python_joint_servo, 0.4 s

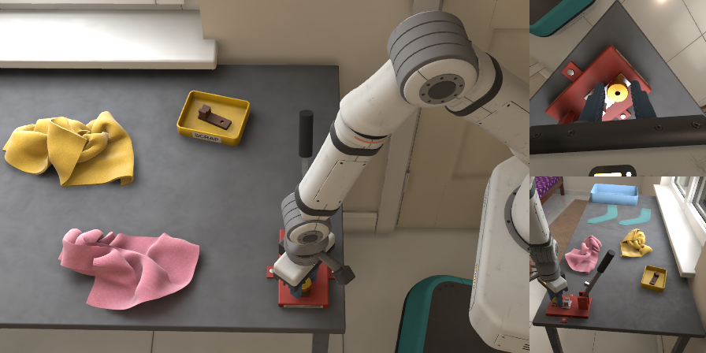R joints -22 38 124 0 18 -132, 457 160 41, 0 0 -100, 43 90 0, 34. Torso joints 460. Camera 325 853 1426, 15 -54 -83, -97 -24 -2
arm.servo_j([-0.385, 0.659, 2.162, -0.006, 0.318, -2.304])
arm.gripper.move(0.034)
torso.move(0.460)

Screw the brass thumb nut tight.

arm.servo_j([-0.385, 0.660, 2.162, -0.006, 0.317, -2.306])
arm.gripper.move(0.000)
